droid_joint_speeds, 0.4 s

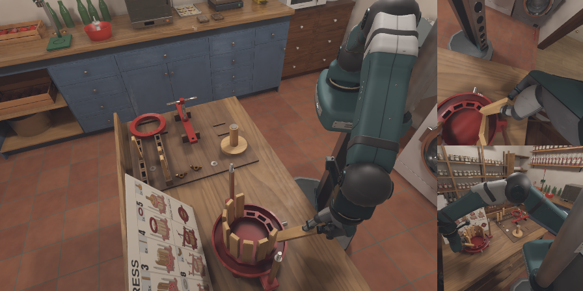R joints -81 48 74 61 -101, 188 569 190, 60 -1 -80, -80 -5 -60, 3, tips 14 32 125, 16 55 126, 6 45 64. Torso joints 753. Base. Camera 330 876 774, 18 -68 -71, -98 -21 -5

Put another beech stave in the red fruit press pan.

[0.02, 0.06, 0.03, -0.10, 0.00, 1.00, 0.004, 0.000, 0.001, 0.000, 0.000, 0.000, 0.000, 0.000, 0.000, 0.000, 0.000, 0.000, 0.000]
